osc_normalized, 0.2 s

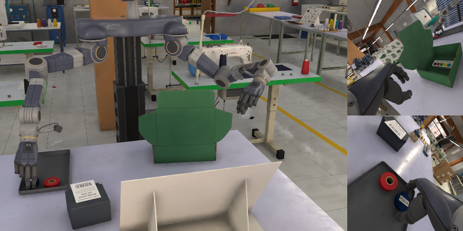R 601 -549 21, -1 -13 -99, 100 -9 0, 61, tips 15 8 125, 24 85 125, 6 85 125, -10 40 66, -21 39 60. L 601 314 175, 11 -35 -93, -61 72 -34, 25, tips 15 -26 125, 24 -67 125, 7 -67 125, -10 -40 66, -22 -39 60. Base. Camera 1885 -482 732, -87 33 -36, 35 94 0

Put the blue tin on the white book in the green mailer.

[0.002, -0.003, -0.001, 0.000, 0.000, 0.000, -0.22, -0.004, 0.025, 0.000, -0.006, -0.019, 0.000, -0.006, -0.025, 0.000, 0.000, 0.006, 0.001, 0.004, -0.007, 0.003, -0.003, -0.001, 0.002, 0.000, 0.000, 0.000, 0.47, 0.000, 0.000, 0.000, 0.000, 0.000, 0.000, 0.000, 0.000, 0.000, 0.000, 0.000, 0.000, 0.000, 0.000, 0.000, 0.000, 0.000, 0.000]
